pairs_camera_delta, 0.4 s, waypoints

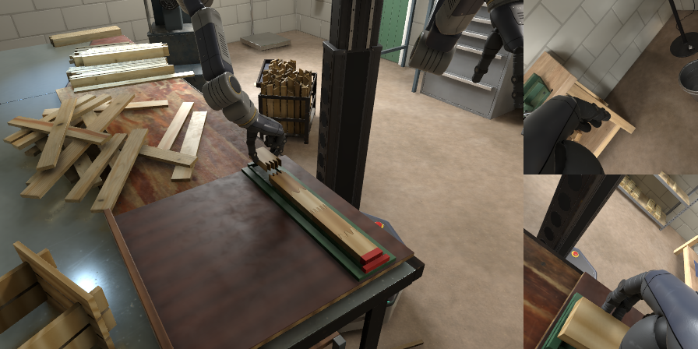R 9 -53 1016, 3 83 56, 85 -32 42, 41, tips 14 17 124, 24 73 125, 6 73 125, -10 43 56, -22 42 51. L 426 -156 692, 4 83 56, -19 -55 81, 96, tips 15 12 123, 21 -106 124, 4 -106 125, -13 -107 122, -28 -104 102. Base. Camera 599, -3 -83 -56

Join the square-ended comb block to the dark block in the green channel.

R: position x=+2 y=+5 z=+2 rotation rx=+0.0 ry=+0.1 rz=+0.1 grip=-15 thumb thumb_x=+3 thumb_y=+21 thumb_z=-4 index index_x=-1 index_y=-10 index_z=-2 middle middle_x=-1 middle_y=-10 middle_z=-3 ring ring_x=+0 ring_y=+0 ring_z=+0 little little_x=+0 little_y=+0 little_z=+0 | L: position x=+0 y=+0 z=+0 rotation rx=-0.1 ry=+0.0 rz=+0.0 | base forward=+0 left=+0 turn_left=+0.0
